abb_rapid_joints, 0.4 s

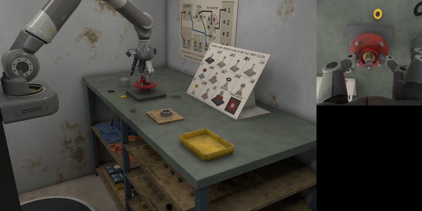R joints 1 37 18 88 -31 68 -84, 652 128 97, 0 0 -100, 7 100 0, 50, tips 0 -38 175, 30 115 164, 0 35 177, -30 114 166. Torso joints 660. Base. Camera -48 -1168 484, 48 80 -35, 85 -52 -1
MoveAbsJ [0.7,36.7,18.1,88.0,-30.9,67.5,-83.7], vmax, fine, tool0;
g_MoveTo 49.6;
Set_thumb [0.0,-38.0,175.1];
Set_index [30.3,115.4,164.2];
Set_middle [0.0,34.9,177.4];
Set_ring [-30.3,114.0,166.0];
Set_torso [659.5];
Set_base [0.0,0.0,0.0];

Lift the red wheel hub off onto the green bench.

MoveAbsJ [0.7,33.6,18.5,85.5,-31.8,74.1,-86.7], vmax, fine, tool0;
g_MoveTo 34.6;
Set_thumb [0.0,0.4,160.4];
Set_index [30.3,102.5,172.8];
Set_middle [0.0,-19.2,150.5];
Set_ring [-30.3,106.8,170.3];
